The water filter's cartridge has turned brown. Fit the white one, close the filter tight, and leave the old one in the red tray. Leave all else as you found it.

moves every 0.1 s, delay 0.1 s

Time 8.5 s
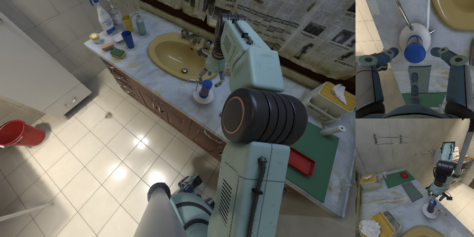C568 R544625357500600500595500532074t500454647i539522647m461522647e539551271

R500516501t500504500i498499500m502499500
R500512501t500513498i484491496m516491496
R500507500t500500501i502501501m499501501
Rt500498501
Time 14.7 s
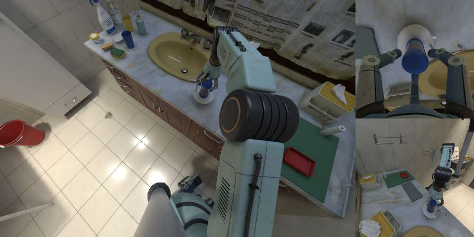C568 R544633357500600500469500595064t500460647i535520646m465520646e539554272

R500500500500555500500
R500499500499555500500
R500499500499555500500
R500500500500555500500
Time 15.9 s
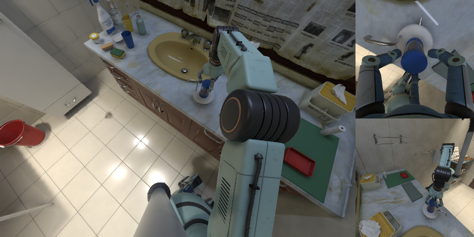C568 R544633357500600500582500443064t500460647i535520646m465520646e539553272

R500500500499543500500
R500500500500529500500t500505500i496498500m504498500
R500500500500508500500t500505500i496498500m504498500
R500500500500487500500t500505500i496498500m504498500
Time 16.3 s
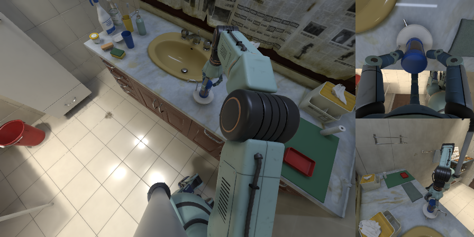C568 R544632357500600500540500408056t500465647i531518646m469518647e539554272

R500500500500468500500t500500499i496498500m501500500
R500500499501454500500t500499500i496498501
R500500499501449500500t500505499i497498499m505497499
R500500500500449500500t500512498i491494497m512493497
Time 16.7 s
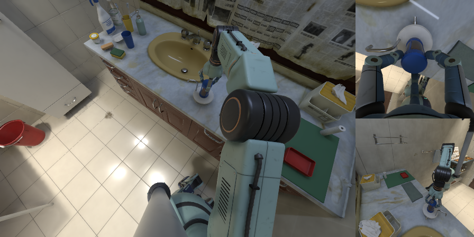C568 R544632357500600500581500441053t500464647i528517647m469518647e539553272

R500500500500448500500t500517495i486490494m517490494
R500500500500448500500t500516495i485490494
R500500499500448500500m515490494
R501500499501448500500
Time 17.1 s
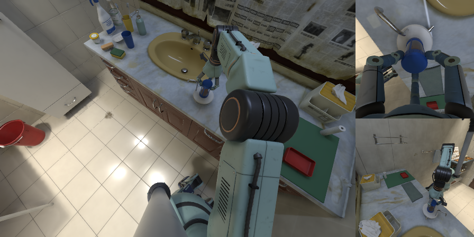C568 R544632357500600500599500515050t500467647i528517646m472517646e539554272

R501500500501448501500m514489494
R501500500500448500500
R501500499500448500500
R501500499500447500500
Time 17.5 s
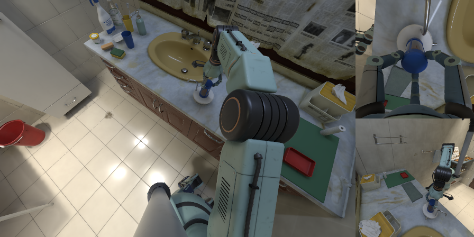C568 R544632357500600500559500581050t500467647i528517646m473517646e539554272

R501500499500448500500i485489493
R501500499500448500500
R501500499500448500500
R501499499501448500500m513488494
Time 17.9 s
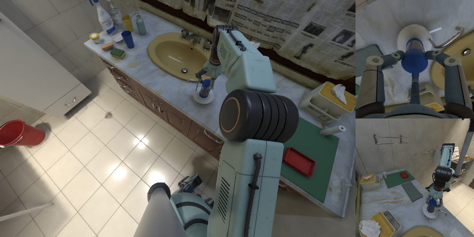C568 R544632357500600500485500599050t500467647i528517646m473518646e539554272

R501499499501448501500
R502500500500447500500
R502500500500447500500
R501499500500449500500
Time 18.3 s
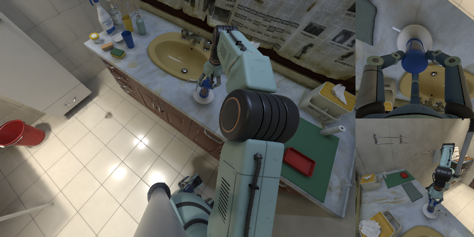C568 R544632357500600500419500559050t500467646i528517646m472518646e539553272

R502499500500448500500
R502500500501448501500m514487494
R501500500501448501500
R501499500500448500500
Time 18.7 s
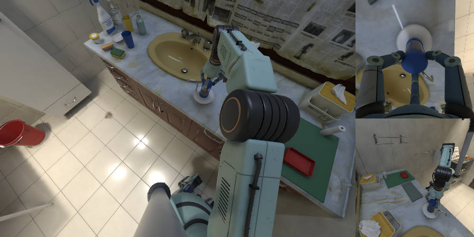C568 R544632357500600500401500485050t500467646i527517646m472518646e539553272

R501499500500448500500
R501500500501449500500
R501500500501456500500
R501499501500466500500t500511497i490490496m511490496
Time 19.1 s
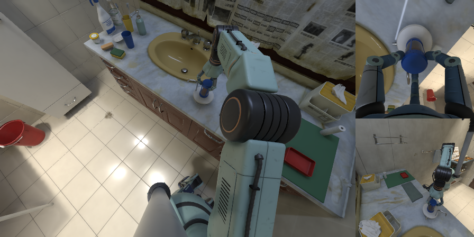C568 R544632357500600500439501421050t500467646i527517646m471517646e539553272

R501499501500480500500t500504499i497497499m504497499
R501500500500493500500t500499500i501501500m499501500
Rt500497500i503501500m498502500
Rt500495500i505502500m496502500
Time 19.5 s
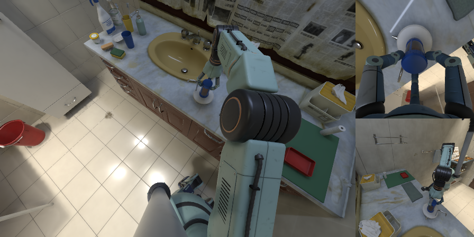C568 R544632357500600500460500408053t500466647i528518646m470518647e539553272

Rt500494500i506502500m496502500
Rt500496500m496501500
Rm498501500
Ri502500500m499500500
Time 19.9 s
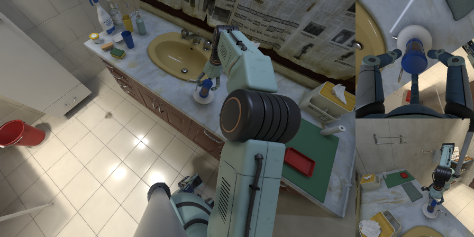C568 R544632357500600500460500408064t500460647i534520646m465520647e539553272

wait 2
R500500500500517500500
R500500500500534500500
R500500500499546500500
R500500500499552500500
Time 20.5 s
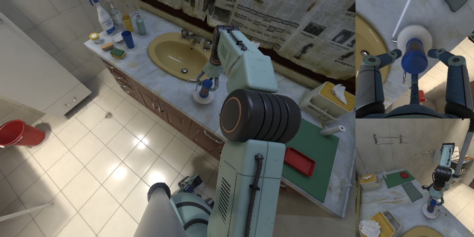C568 R544632357500600500439500421064t500460647i535520646m465520647e539553272

R500500500500555500500
R500500500500555500500
R500500500499556500500
R500500500499556500500
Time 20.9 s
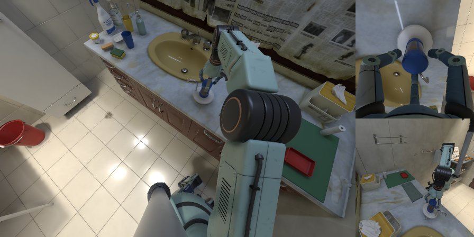C568 R544632357500600500401500489064t500460647i535520646m465520647e539553272

R500500500500555500500
R500500500500555500500
R500500500499555500500
R500500500499555500500
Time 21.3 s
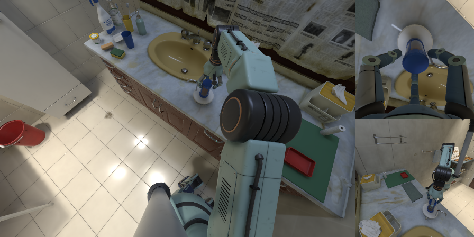C568 R544632357500600500426500567064t500460647i535520646m465520647e539553272

R500500500500555500500
R500500500500556500500
R500500500499556500500
R500500500499556500500
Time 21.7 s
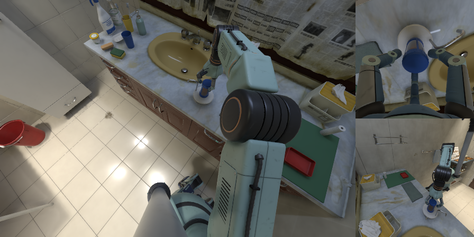C568 R544632357500600500499500600064t500460647i535520646m465520647e539553272

R500500500500554500500
R500500500500554500500
R500500500499555500500
R500500500499556500500
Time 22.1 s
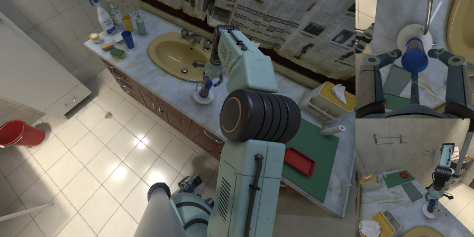C568 R544632357500600500573500569064t500460647i535520646m465520647e539553272

R500500500500556500500
R500500500500555499500
R500500500499555499500
R499500500500555500500
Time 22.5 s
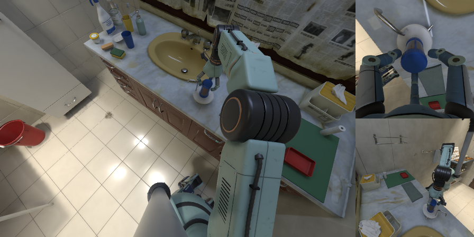C568 R544632357500600500600500492064t500460647i535520646m465520647e539553272

R500500500500555500500
R500500500500554500500t500505500i496498500m504498500
R500500500500543500500
R500500500499529500500t500505500m504498500
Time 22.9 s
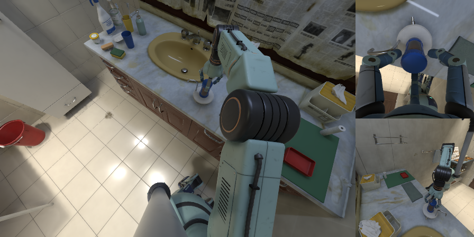C568 R544632357500600500561500421063t500461647i534520646m466520647e539553272

R500500500500508500500t500505500i496498500m504498500
R500500500500487500500t500499500i497498500m504497500
R500500500500468500500t500499500i497498500m504498500
R500500500500455500500i497498501m500501500
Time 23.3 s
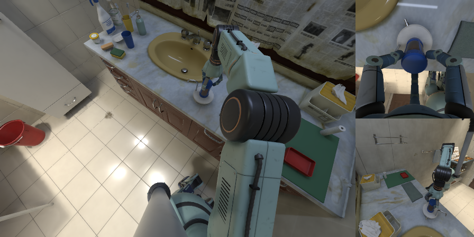C568 R544632357500600500549500413054t500465647i529517646m469517647e539553272

R500500500501449500500t500503499i498499500m503499499
R500500500501447500500t500509498i492495498m510495497
R500500500500448500500t500514496i486491494m516491494
R500500500500448500500t500515496i484489493m517491494
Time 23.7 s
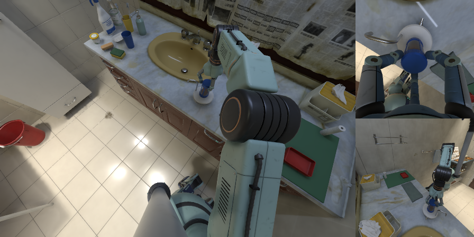C568 R544632357500600500594500467052t500465646i528517647m471516646e539553272

R500500500500447500500
R500499500500447500500
R500499500500448501500t500513496
R501499499500448501500
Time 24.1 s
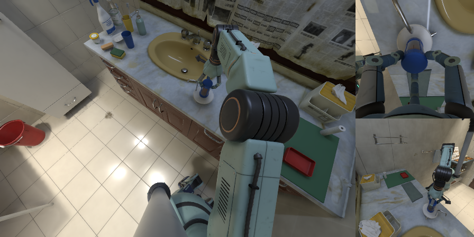C568 R544632357500600500590500543050t500466646i527517646m472516646e539553272

R501499499501448500500
R500499499501448500500
R500499499500448500500
R501499499500448500500
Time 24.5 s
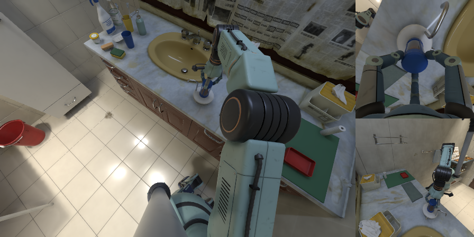C568 R544632357500600500533500594050t500466646i528517646m473517646e539553272

R501499499500448500500
R501499499500448500500
R501499499500448500500
R501499499500447501500
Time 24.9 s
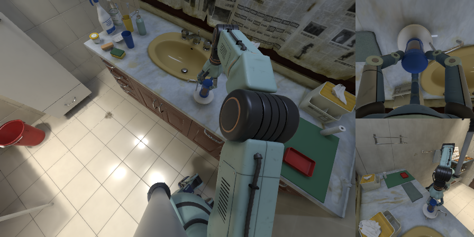C568 R544632357500600500458500591050t500467646i528517646m473517646e539553272

R501499499500448501500
R501499499501448500500
R501499499501448500500
R501499499500448500500
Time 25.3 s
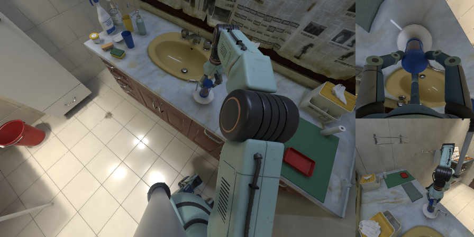C568 R544631357500600500406500534050t500467646i528518646m472517646e539553272

R502499500500448500500
R502499500500448500500
R501499500500449500500
R501499500501450500500
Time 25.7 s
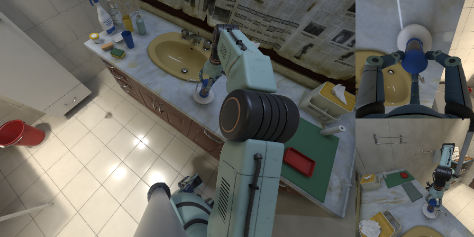C568 R544631357500600500410500457050t500467646i528518646m472517646e539553272

R502499500501455500500
R502499500500465500500t500509498i488491496m512492496
R501500500500480500500t500503499i496497499m504497499
Rt500499500i501500500m499501500
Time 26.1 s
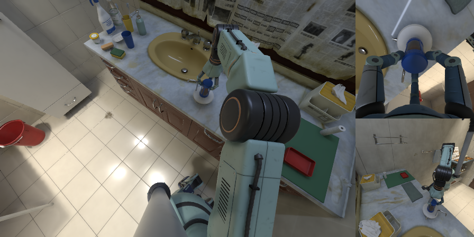C568 R544631357500600500455500411050t500467646i527518646m472517646e539553272

R501500500500499500500t500497500i503501500m498502500
Rt500495500i505502500m497503500
R501500500t500494500i506502500m495503500
Rt500496500i505501500
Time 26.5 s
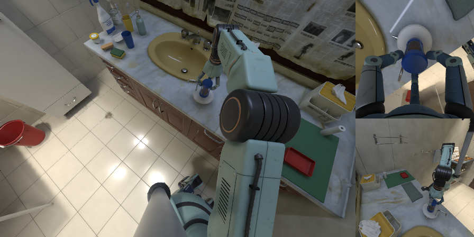C568 R544631357500600500460500408056t500464646i530519646m469518647e539553272

Ri503500500m497501500
Rm499500500
hold
hold
R500500500500517500500
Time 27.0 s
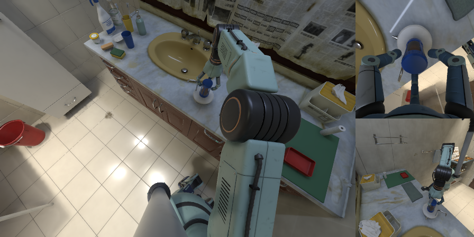C568 R544631357500600500460500408064t500460646i534520646m465520647e539553272

R500500500500535500500
R500500500499546500500
R500500500499551500500
R500500500500555500500
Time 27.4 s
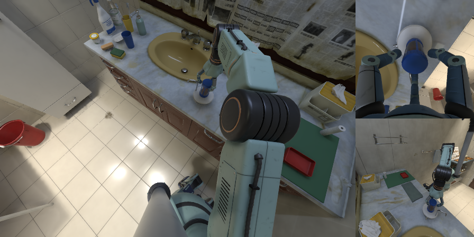C568 R544631357500600500419500441064t500460646i534520646m465520647e539553272

R500500500500555500500
R500500500499555500500
R500500500499555500500
R500500500499556500500
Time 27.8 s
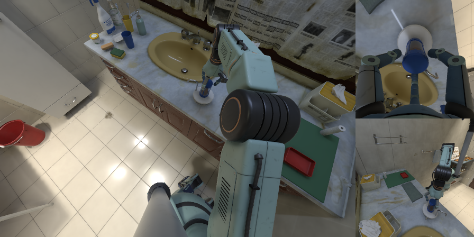C568 R544631357500600500402500520064t500460646i534520646m465520647e539553272

R500500500500555500500
R500500500500556500500
R500500500499555500500
R500500500499554500500
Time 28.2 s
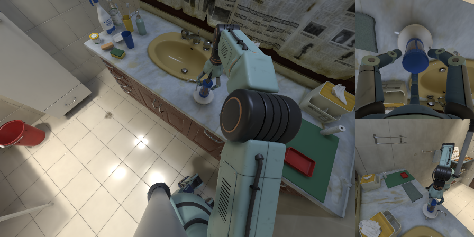C568 R544631357500600500450500587064t500460646i534520646m465520647e539553272

R500500500499555500500
R500500500500556500500
R500500500500555499500
R500500500499555500500
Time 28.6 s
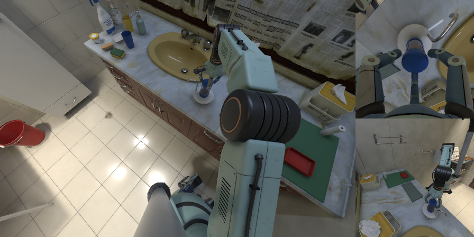C568 R544631357500600500530500595064t500460646i534520646m465520647e539553272

R500500500499555500500
R500500500500555500500
R499500500500555500500
R500500500500555500500
